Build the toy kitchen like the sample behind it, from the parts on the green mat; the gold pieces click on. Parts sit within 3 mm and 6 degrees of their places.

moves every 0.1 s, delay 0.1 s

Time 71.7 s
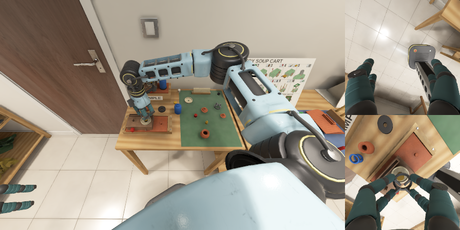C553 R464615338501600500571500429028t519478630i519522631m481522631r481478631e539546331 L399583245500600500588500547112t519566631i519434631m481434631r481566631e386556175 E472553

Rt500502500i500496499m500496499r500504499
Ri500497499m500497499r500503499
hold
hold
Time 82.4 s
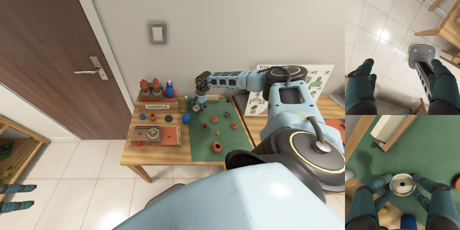C553 R539644376500600500571500430038t519473631i519527630m481528631r481473631e584556323 L399583245500600500588500547112t519566631i519434631m481434631r481566631e385556175 E472553

R497469497500497500500
R488455490500493500500
R477448483500490500500
R464451474499488500500
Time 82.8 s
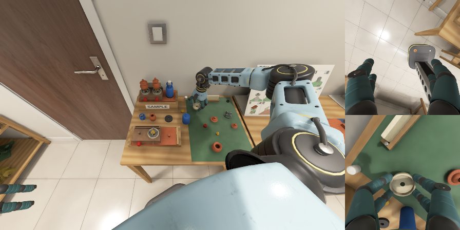C553 R537634374500600501574500433038t519473631i519527631m481528631r481473631e587552321 L399583245500600500588500547112t519566631i519434631m481434631r481566631e385556175 E472553

R455458469499487500500e492485504
R449467464499486500500
R446474462499485500500
R444479460499484500500
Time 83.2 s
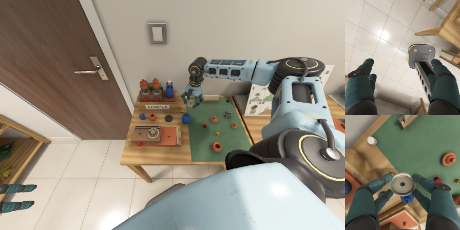C553 R522621364500600501583500445038t519473631i519527631m481528631r481473631e584548323 L399583245500600500588500547112t519566631i519434631m481434631r481566631e385556175 E472553

R443483459499484500500
R443486459500484500500
R443488459500484500500e461492515
R443490459500484501500e456492514
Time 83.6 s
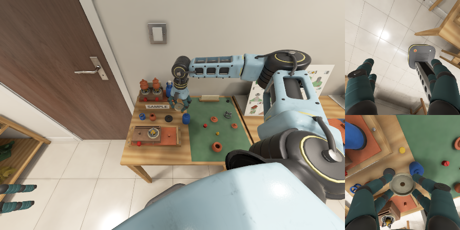C553 R503615351501600500592500461038t519473631i519527631m481528631r481473631e573546328 L399583245500600500588500547112t519566631i519434631m481434631r481566631e385556175 E472553

R442491459499484501500e454491512
R442494459499484501500
R442496459499485501500
R442499458499486501500
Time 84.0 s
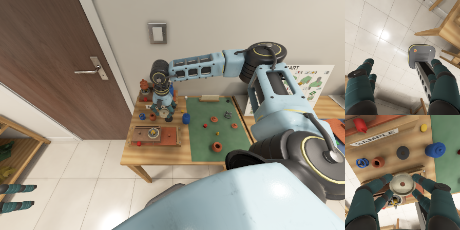C553 R481612336501600500598499481038t519473631i519527631m481528631r481473631e557544332 L399583245500600500588500547112t519566631i519434631m481434631r481566631e385556175 E472553

R443502459500487501500
R447507461500488501500
R453512466500489501500
R467518476500492501500
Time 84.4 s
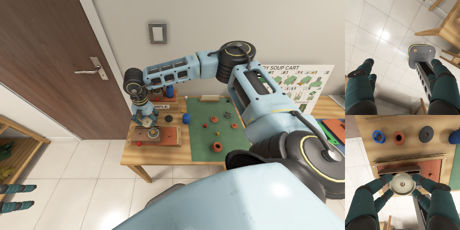C553 R463614323501600500600499495038t519473631i519527631m481528631r481473631e538545331 L399583245500600500588500547112t519566631i519434631m481434631r481566631e386556175 E472553

R481520486500495501500
R494516494
hold
hold
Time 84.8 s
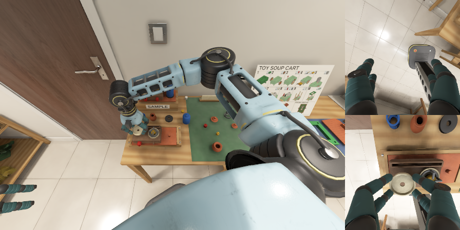C553 R458619319501600500600499500038t519473631i519527631m481528631r481473631e532548330 L399583245500600500588500547112t519566631i519434631m481434631r481566631e386556175 E472553

hold
hold
hold
hold
R502500501
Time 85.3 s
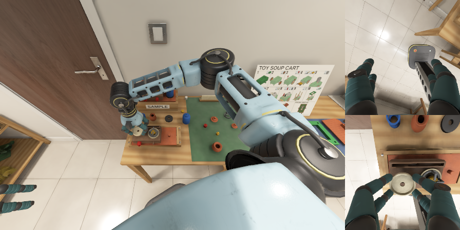C553 R458620319500600500600500500038t519473631i519527631m481528631r481473631e532548330 L399583245500600500588500547112t519566631i519434631m481434631r481566631e386556175 E472553

hold
R502500500
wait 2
R502501500
R502503500501500499500
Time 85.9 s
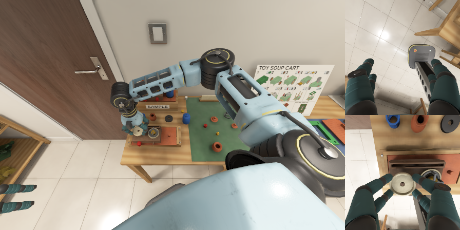C553 R458620319500600500600500500038t519473631i519527631m481528631r481473631e533548330 L399583245500600500588500547112t519566631i519434631m481434631r481566631e386556175 E472553

R502506500
R501508499
R501509499
R501510499
